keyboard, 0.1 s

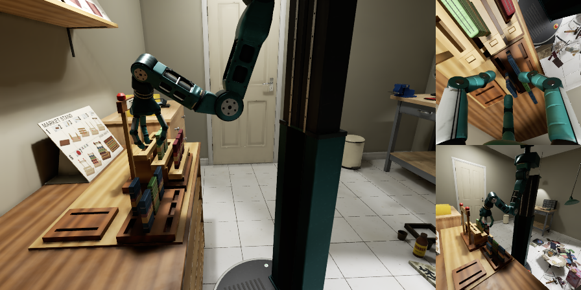R -235 247 776, 4 100 -7, 52 -8 -85, 50, tips 0 -35 153, 26 15 152, -31 18 152. Base. Camera 472, -1 32 95, 100 3 0

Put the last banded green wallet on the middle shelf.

> d4 f12 s22 i1 j1
